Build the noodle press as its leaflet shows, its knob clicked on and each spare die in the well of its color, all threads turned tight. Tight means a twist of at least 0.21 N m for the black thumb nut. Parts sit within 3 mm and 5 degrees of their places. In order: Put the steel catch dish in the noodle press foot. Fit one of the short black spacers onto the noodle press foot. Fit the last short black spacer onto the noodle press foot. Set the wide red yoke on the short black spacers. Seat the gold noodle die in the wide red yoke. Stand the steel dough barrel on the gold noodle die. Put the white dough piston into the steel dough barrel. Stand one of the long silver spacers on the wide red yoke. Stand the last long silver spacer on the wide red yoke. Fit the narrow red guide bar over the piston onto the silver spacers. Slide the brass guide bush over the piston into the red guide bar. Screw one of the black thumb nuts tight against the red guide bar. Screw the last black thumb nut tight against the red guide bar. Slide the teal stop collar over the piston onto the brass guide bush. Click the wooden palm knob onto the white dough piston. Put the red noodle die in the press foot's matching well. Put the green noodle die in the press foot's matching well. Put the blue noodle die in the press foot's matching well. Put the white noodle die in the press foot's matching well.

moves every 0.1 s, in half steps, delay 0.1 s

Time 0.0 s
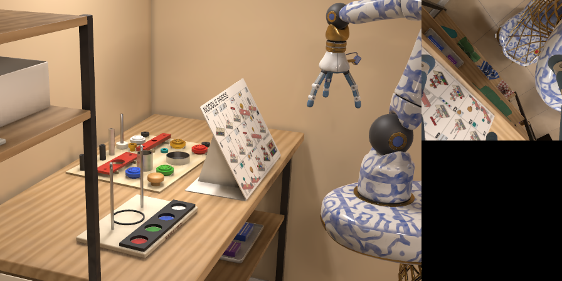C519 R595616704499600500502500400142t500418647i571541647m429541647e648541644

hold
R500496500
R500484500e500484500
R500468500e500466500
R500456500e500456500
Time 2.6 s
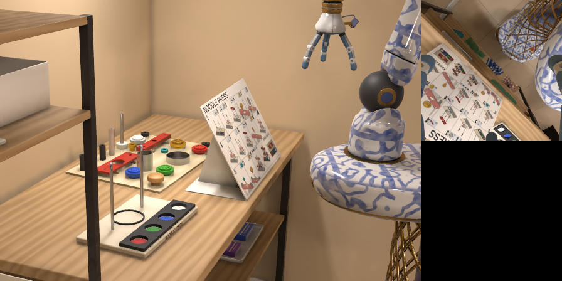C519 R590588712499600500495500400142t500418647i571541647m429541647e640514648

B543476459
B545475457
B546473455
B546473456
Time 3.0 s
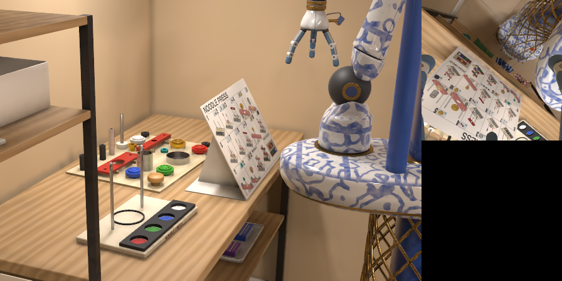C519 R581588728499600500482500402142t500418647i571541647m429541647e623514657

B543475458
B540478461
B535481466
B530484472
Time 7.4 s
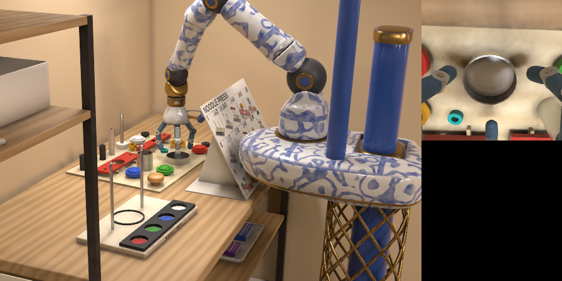C519 R476668737500600500420500440095t500444647i548528647m452528647e507541698

hold
R504502501
R507506501500502500500
R507510501
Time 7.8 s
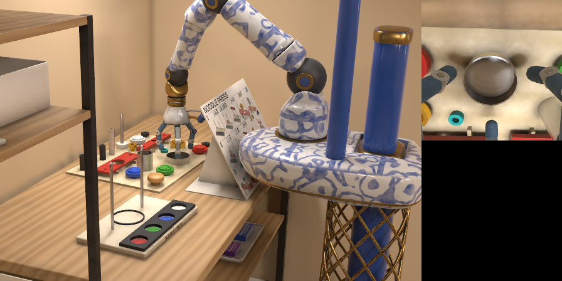C519 R476668737500600500419500441095t500444647i548528647m452528647e507541698

R506514500
R503522500
R500528500t500502500i498498500m502499500
R499520499t500504500i496497500m504498500
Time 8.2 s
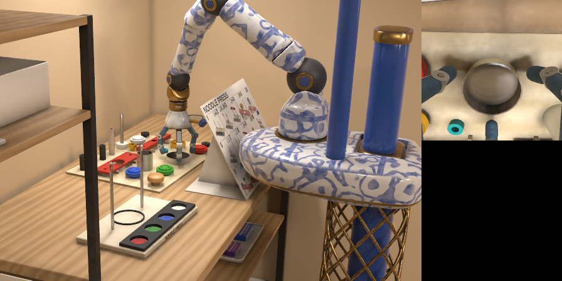C519 R477673737500600500419500441095t500444647i548528646m452528647e505544700

R500510500t500504500i496497500
Rt500504500i495498500m504498500
Rt500503500i495498500m504498500
Rt500504500i495498500m504498500
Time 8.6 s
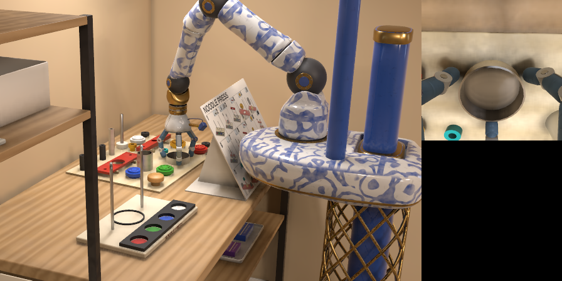C519 R477674737500600500419500441085t500449647i543525646m456525647e505544701

Rt500504500i496497500m504497500
Rt500505500i496497500m504497500
Rt500505500i496497500m504497500
Rt500500499i500499500m504498500
Rt500502500i497498500
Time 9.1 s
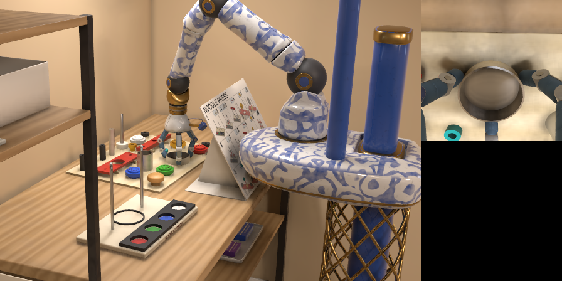C519 R477674737500600500419500441075t500453647i539523647m460523647e505544701

Rt500507499i491495499m509495499
Rt500513498i485492497m513493497
Rt500513498i484492497m514492497
hold
R500494500
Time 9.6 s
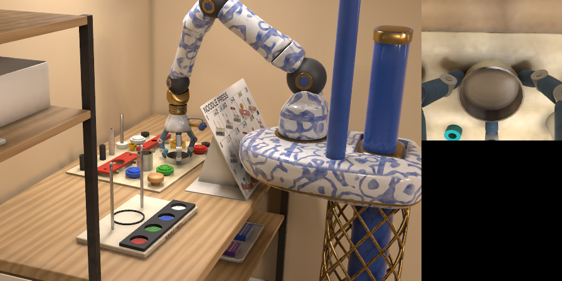C519 R477674737500600500419500441072t500455647i538522647m462522647e505544701

R500478500i486491496
R497460497
R493436490
R484416479
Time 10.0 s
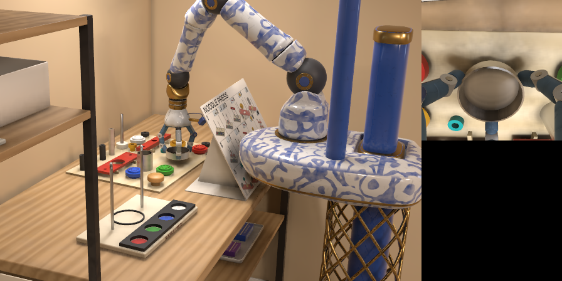C519 R477668736500600500419500442072t500455647i538522646m462522647e507542699

R471414464
R460424444e519470440
R451440427e510480438
R449454417
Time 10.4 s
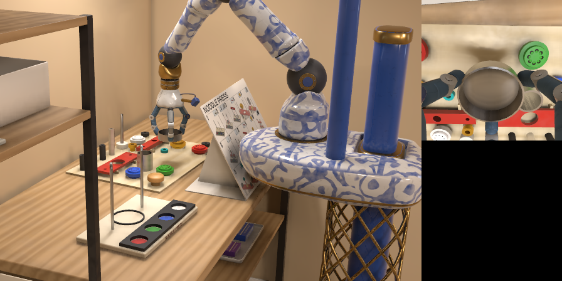C519 R470650726500600500419500441072t500455647i537521646m462522647e513532688

R451464413
R453470407
R459472402
R465472402
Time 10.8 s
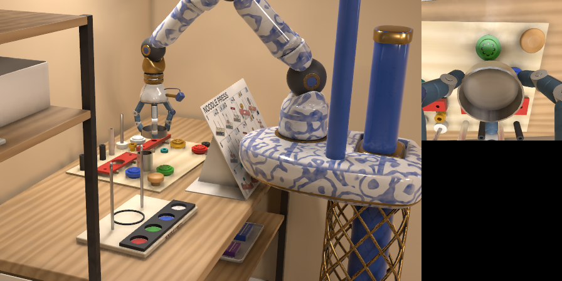C519 R459643706500600500419500442072t500455647i537521646m462522647e514530676

R470472399i486493497m514492497e511498449
R473472399
R477470400
R481470396
